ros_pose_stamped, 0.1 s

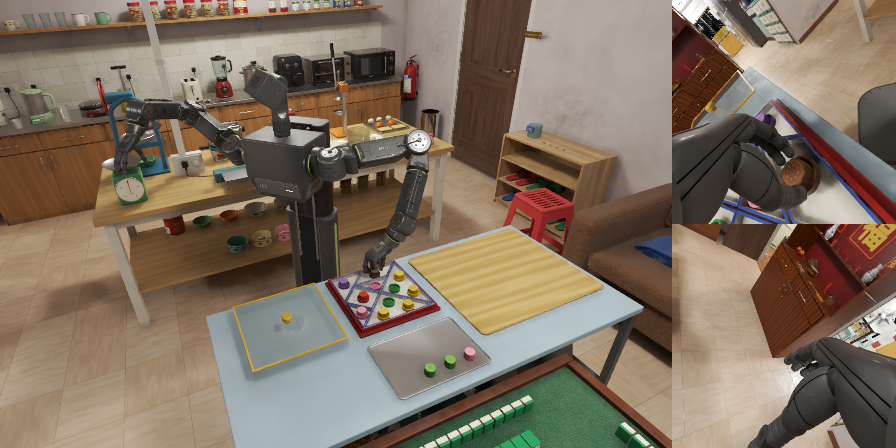R 358 -440 400, 0 0 -100, 100 0 0, 81, tips 13 -10 103, 18 89 104, 3 90 105, -11 90 102, -24 88 86. L 146 401 44, 0 0 -100, -67 74 0, 31, tips 13 -15 105, 20 -58 106, 5 -58 106, -9 -35 50, -18 -34 46. Base. Camera 1255 842 934, -76 -40 -50, -45 89 -4
right_pose: {position: {x: 0.3581, y: -0.4397, z: 0.4000}, orientation: {x: -0.706, y: -0.708, z: 0.000, w: 0.001}}
right_gripper: {position: 0.0806}
right_thumb: {thumb_x: 0.0125, thumb_y: -0.0104, thumb_z: 0.1033}
right_index: {index_x: 0.0178, index_y: 0.0890, index_z: 0.1043}
right_middle: {middle_x: 0.0033, middle_y: 0.0896, middle_z: 0.1053}
right_ring: {ring_x: -0.0106, ring_y: 0.0899, ring_z: 0.1022}
right_little: {little_x: -0.0237, little_y: 0.0878, little_z: 0.0858}
left_pose: {position: {x: 0.1461, y: 0.4008, z: 0.0439}, orientation: {x: -0.359, y: 0.933, z: -0.001, w: 0.001}}
left_gripper: {position: 0.0305}
left_thumb: {thumb_x: 0.0125, thumb_y: -0.0153, thumb_z: 0.1048}
left_index: {index_x: 0.0203, index_y: -0.0585, index_z: 0.1056}
left_middle: {middle_x: 0.0053, middle_y: -0.0584, middle_z: 0.1056}
left_ring: {ring_x: -0.0087, ring_y: -0.0349, ring_z: 0.0499}
left_little: {little_x: -0.0181, little_y: -0.0342, little_z: 0.0455}
base: {forward: 0.0000, left: 0.0000, turn_left: 0.000}

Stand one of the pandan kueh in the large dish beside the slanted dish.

left_pose: {position: {x: 0.1467, y: 0.4182, z: 0.0600}, orientation: {x: -0.381, y: 0.924, z: -0.001, w: 0.000}}
left_gripper: {position: 0.0502}
left_thumb: {thumb_x: 0.0125, thumb_y: -0.0061, thumb_z: 0.1048}
left_index: {index_x: 0.0203, index_y: -0.0707, index_z: 0.1056}
left_middle: {middle_x: 0.0053, middle_y: -0.0706, middle_z: 0.1056}
left_ring: {ring_x: -0.0087, ring_y: -0.0334, ring_z: 0.0525}
left_little: {little_x: -0.0181, little_y: -0.0337, little_z: 0.0470}
base: {forward: 0.0001, left: -0.0001, turn_left: 0.000}
